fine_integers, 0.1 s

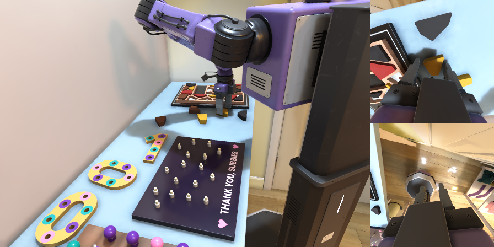R 353 -349 143, 0 0 -100, -21 -98 0, 33. L 340 100 30, 0 0 -100, -53 85 0, 62. Base. Camera -458 569 473, 82 -29 -49, -37 -93 -6
35270,-34933,14285,31213,-3327,57,3280,34034,9964,2975,-8585,30212,-29,6221,0,0,0

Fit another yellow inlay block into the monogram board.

35277,-34944,14283,31213,-3327,57,3280,34044,9961,2564,-8585,30213,-28,2221,2,-1,-2
